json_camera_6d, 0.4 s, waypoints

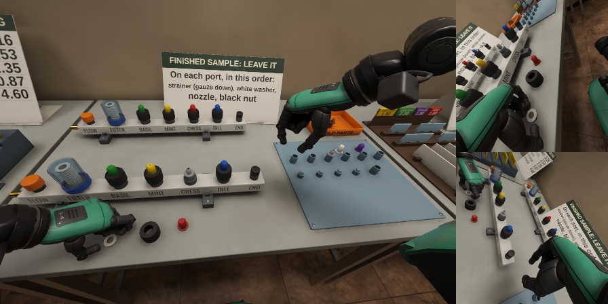R 136 -19 372, -5 72 69, -80 -44 40, 13, tips 15 27 124, 15 66 126, 7 43 74, -10 40 66, -22 39 59. L -253 194 384, -3 72 69, -75 44 -49, 21, tips 16 -22 106, 17 -72 107, 6 -43 74, -10 -40 66, -21 -39 59. Base. Head -19 36. Camera 408, 5 -72 -69
{"right": {"position": [0.136, -0.019, 0.372], "rotation": [-0.592, 0.534, -0.603, -0.804, -0.438, 0.402], "gripper": 0.013, "thumb": [0.015, 0.027, 0.124], "index": [0.015, 0.066, 0.126], "middle": [0.007, 0.043, 0.074], "ring": [-0.010, 0.040, 0.066], "little": [-0.022, 0.039, 0.059]}, "left": {"position": [-0.253, 0.194, 0.384], "rotation": [0.657, 0.537, -0.528, -0.753, 0.436, -0.493], "gripper": 0.021, "thumb": [0.016, -0.022, 0.106], "index": [0.017, -0.072, 0.107], "middle": [0.006, -0.043, 0.074], "ring": [-0.010, -0.040, 0.066], "little": [-0.021, -0.039, 0.059]}, "base": [0.000, 0.000, 0.000], "head": [-0.330, 0.620]}

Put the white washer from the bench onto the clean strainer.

{"right": {"position": [0.136, -0.019, 0.372], "rotation": [-0.592, 0.534, -0.604, -0.804, -0.438, 0.402], "gripper": 0.013, "thumb": [0.015, 0.027, 0.124], "index": [0.015, 0.066, 0.126], "middle": [0.007, 0.044, 0.074], "ring": [-0.010, 0.040, 0.066], "little": [-0.022, 0.040, 0.059]}, "left": {"position": [-0.253, 0.196, 0.386], "rotation": [0.657, 0.538, -0.528, -0.753, 0.436, -0.493], "gripper": 0.014, "thumb": [0.017, -0.027, 0.107], "index": [0.017, -0.068, 0.108], "middle": [0.006, -0.043, 0.074], "ring": [-0.010, -0.040, 0.066], "little": [-0.021, -0.040, 0.059]}, "base": [0.000, 0.000, 0.000], "head": [-0.330, 0.620]}
